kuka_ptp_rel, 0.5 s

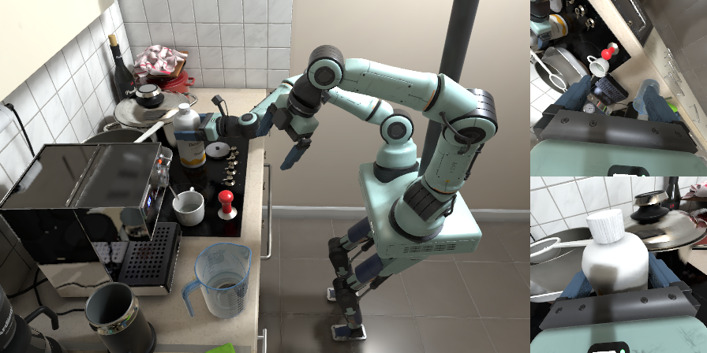R joints 13 53 55 81 30 -61 98, 663 -102 143, 97 -19 -16, -19 -98 0, 89. L joints 32 -6 45 80 164 -76 -134, 371 211 299, 41 -8 -91, -54 78 -31, 94. Torso joints 293. Camera 382 857 788, 1 -74 -67, -100 -2 0

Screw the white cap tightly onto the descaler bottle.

R: PTP_REL {A1 1.69, A2 -2.63, A3 0.89, A4 7.47, A5 0.11, A6 -4.24, A7 2.74}
R: GRIP(94.0)
